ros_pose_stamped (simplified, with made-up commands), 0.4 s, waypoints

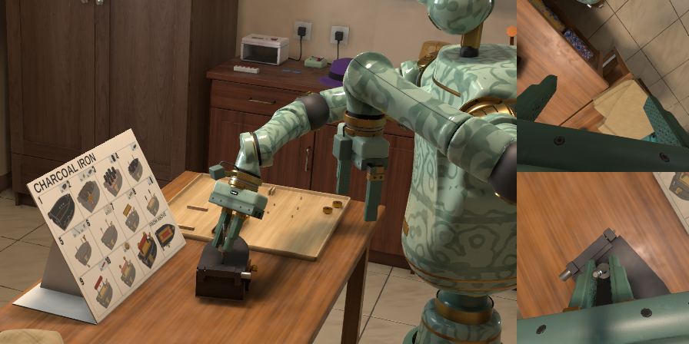R 542 89 896, 27 40 -88, 83 -56 0, 17. L 314 363 1117, 0 -1 -100, -30 96 -1, 110. Base. Camera 499 1714 1635, -1 -94 -33, -100 -1 6
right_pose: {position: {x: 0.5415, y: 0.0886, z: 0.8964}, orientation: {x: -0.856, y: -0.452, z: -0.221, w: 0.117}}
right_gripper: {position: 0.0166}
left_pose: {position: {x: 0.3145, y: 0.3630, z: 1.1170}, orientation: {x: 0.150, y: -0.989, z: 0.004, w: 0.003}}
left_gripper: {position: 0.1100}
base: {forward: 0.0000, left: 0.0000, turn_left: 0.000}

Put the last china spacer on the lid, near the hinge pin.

right_pose: {position: {x: 0.5417, y: 0.0881, z: 0.8679}, orientation: {x: -0.856, y: -0.452, z: -0.221, w: 0.115}}
right_gripper: {position: 0.0083}
left_pose: {position: {x: 0.3145, y: 0.3628, z: 1.1171}, orientation: {x: 0.150, y: -0.989, z: 0.004, w: 0.003}}
base: {forward: 0.0001, left: 0.0000, turn_left: 0.000}
